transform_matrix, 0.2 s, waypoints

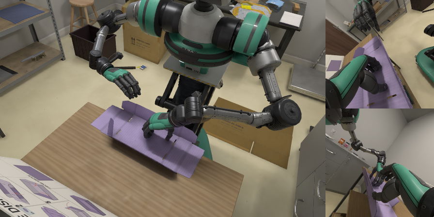R 360 -123 84, 18 70 -69, 17 67 72, 50, tips 15 15 124, 21 79 125, 4 79 125, -12 80 122, -27 82 109. L 432 41 17, 1 0 -100, -4 100 0, 51, tips 15 -14 125, 21 -81 125, 4 -79 126, -12 -80 122, -27 -82 109. Base. Camera 922 256 688, -65 -28 -71, -47 88 8
right matrix: -0.968 0.174 0.180 0.360 0.251 0.673 0.696 -0.123 0.000 0.719 -0.695 0.084; gripper: 0.050; thumb: 0.015 0.015 0.124; index: 0.021 0.079 0.125; middle: 0.004 0.079 0.125; ring: -0.012 0.080 0.122; little: -0.027 0.082 0.109
left matrix: -0.999 -0.044 0.012 0.432 -0.044 0.999 0.000 0.041 -0.012 -0.001 -1.000 0.017; gripper: 0.051; thumb: 0.015 -0.014 0.125; index: 0.021 -0.081 0.125; middle: 0.004 -0.079 0.126; ring: -0.012 -0.080 0.122; little: -0.027 -0.082 0.109
base: 0.000 0.000 0.000

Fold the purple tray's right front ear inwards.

right matrix: -0.969 0.174 0.176 0.395 0.247 0.676 0.694 -0.122 0.002 0.716 -0.698 0.063; thumb: 0.015 0.014 0.124
left matrix: -0.999 -0.042 0.007 0.433 -0.042 0.999 0.000 0.041 -0.007 0.000 -1.000 0.009; gripper: 0.049; thumb: 0.013 -0.016 0.125; index: 0.021 -0.079 0.125; middle: 0.004 -0.081 0.126
